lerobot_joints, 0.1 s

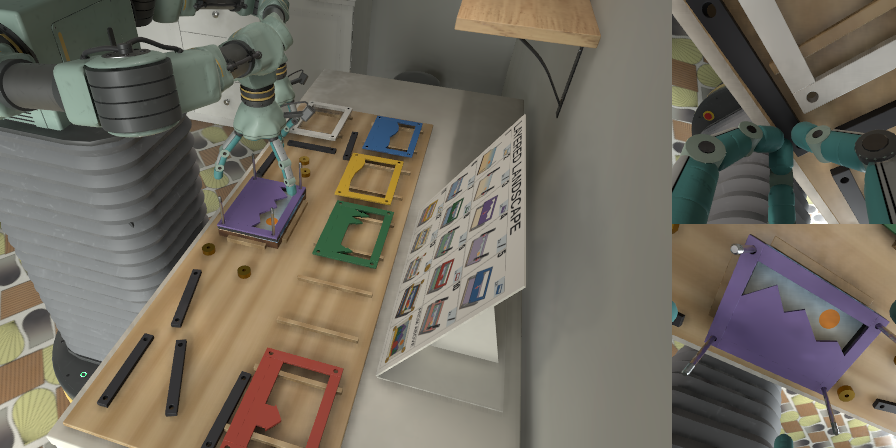R joints 102 15 -101 106 -110 95 -28, 429 -7 937, 0 -1 -100, -1 -100 1, 142, tips 0 -87 144, 75 43 144, -75 43 144. L joints 66 64 -77 135 -140 110 34, 342 281 846, 1 -1 -100, 100 0 1, 3, tips 0 15 144, 8 -5 143, -2 -4 144. Torso joints 331. Base. Camera 770 -735 1499, -19 73 -66, 96 28 3
{"right_j1.pos": 101.8, "right_j2.pos": 14.6, "right_j3.pos": -101.3, "right_j4.pos": 106.4, "right_j5.pos": -109.9, "right_j6.pos": 94.9, "right_j7.pos": -28.1, "right_grip.pos": 100, "right_thumb_x.pos": 0.0, "right_thumb_y.pos": -86.9, "right_thumb_z.pos": 143.9, "right_index_x.pos": 74.7, "right_index_y.pos": 43.2, "right_index_z.pos": 144.0, "right_middle_x.pos": -74.8, "right_middle_y.pos": 42.9, "right_middle_z.pos": 143.7, "left_j1.pos": 66.2, "left_j2.pos": 64.1, "left_j3.pos": -77.4, "left_j4.pos": 135.2, "left_j5.pos": -139.7, "left_j6.pos": 110.1, "left_j7.pos": 34.5, "left_grip.pos": 2, "left_thumb_x.pos": 0.0, "left_thumb_y.pos": 15.1, "left_thumb_z.pos": 144.0, "left_index_x.pos": 7.6, "left_index_y.pos": -4.7, "left_index_z.pos": 143.0, "left_middle_x.pos": -2.4, "left_middle_y.pos": -3.9, "left_middle_z.pos": 144.1, "t1.pos": 331.5, "forward.pos": 0.0, "left.pos": 0.0, "turn_left.pos": 0.0}

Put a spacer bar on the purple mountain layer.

{"right_j1.pos": 101.9, "right_j2.pos": 14.5, "right_j3.pos": -101.2, "right_j4.pos": 106.2, "right_j5.pos": -109.7, "right_j6.pos": 95.0, "right_j7.pos": -28.3, "right_grip.pos": 100, "right_thumb_x.pos": 0.0, "right_thumb_y.pos": -79.9, "right_thumb_z.pos": 146.9, "right_index_x.pos": 71.7, "right_index_y.pos": 41.2, "right_index_z.pos": 146.1, "right_middle_x.pos": -72.8, "right_middle_y.pos": 41.9, "right_middle_z.pos": 145.7, "left_j1.pos": 66.2, "left_j2.pos": 64.1, "left_j3.pos": -77.4, "left_j4.pos": 135.1, "left_j5.pos": -139.6, "left_j6.pos": 110.2, "left_j7.pos": 34.3, "left_grip.pos": 12, "left_thumb_x.pos": 0.0, "left_thumb_y.pos": -4.8, "left_thumb_z.pos": 132.1, "left_index_x.pos": -15.4, "left_index_y.pos": 9.4, "left_index_z.pos": 124.0, "left_middle_x.pos": 22.6, "left_middle_y.pos": 13.2, "left_middle_z.pos": 120.1, "t1.pos": 331.4, "forward.pos": 0.0, "left.pos": 0.0, "turn_left.pos": 0.0}
